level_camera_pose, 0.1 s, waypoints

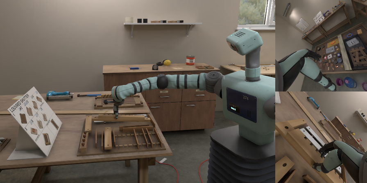R -132 541 1339, -1 100 0, -14 0 99, 28, tips 13 19 104, 21 59 105, 5 60 105. L 427 241 636, 0 100 0, 75 -1 67, 81, tips 13 10 103, 18 -89 104, 3 -90 105. Base. Camera 1441, 0 28 96, 100 0 0
R467635585499600500486500599028t500500500i500500500m500500500 L607560409500600500575499567081t500500500i500500500m500500500 B500500500

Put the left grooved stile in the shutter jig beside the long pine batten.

R467629585500600500486499599014t503530489i497484495m499485494 B500501500
